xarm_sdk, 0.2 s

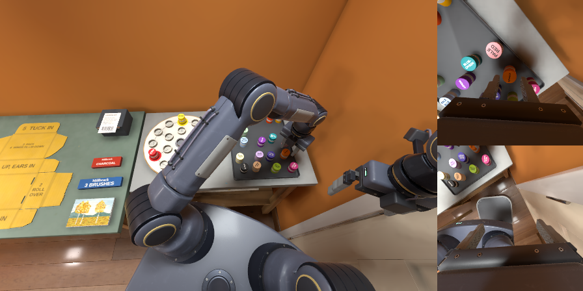R 261 -230 313, 0 0 -100, 0 -100 0, 110. L 508 -97 71, 0 0 -100, -43 -90 0, 44. Base. Head 22 58. Camera 36 24 729, 49 20 -85, 38 -93 0
right.set_servo_cartesian([261.3, -229.5, 313.3, -179.9, 0.1, 0.0])
right.set_gripper_position(850)
left.set_servo_cartesian([508.0, -97.5, 71.2, 180.0, 0.0, -25.6])
left.set_gripper_position(337)
base.move(0.0, 0.0, 0.0)
head.move(22.1, 58.1)

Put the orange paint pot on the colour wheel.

right.set_servo_cartesian([261.4, -229.6, 313.2, -179.9, 0.1, 0.0])
left.set_servo_cartesian([508.5, -97.4, 58.4, 180.0, 0.1, -25.6])
base.move(-0.2, 0.0, 0.0)
